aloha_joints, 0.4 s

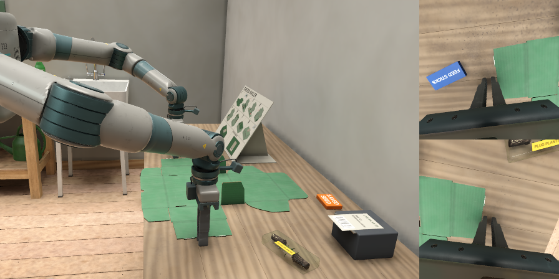R joints 79 46 -101 84 83 -70 40, 647 -350 12, 0 0 -100, 0 -100 0, 13. L joints 82 42 -107 87 -96 68 -132, 644 295 12, 0 1 -100, 1 -100 -1, 13. Torso joints 746. Base. Camera 483 -1150 542, 20 93 -30, 98 -19 5
[1.428, 0.725, -1.863, 1.521, -1.675, 1.180, -2.301, 0.10, 1.372, 0.809, -1.770, 1.475, 1.455, -1.215, 0.699, 0.10, 0.746, 0.000, 0.000, 0.000]

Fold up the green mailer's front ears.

[1.443, 0.715, -1.856, 1.545, -1.670, 1.197, -2.274, 0.11, 1.388, 0.802, -1.762, 1.500, 1.456, -1.238, 0.727, 0.11, 0.746, 0.000, 0.000, 0.000]
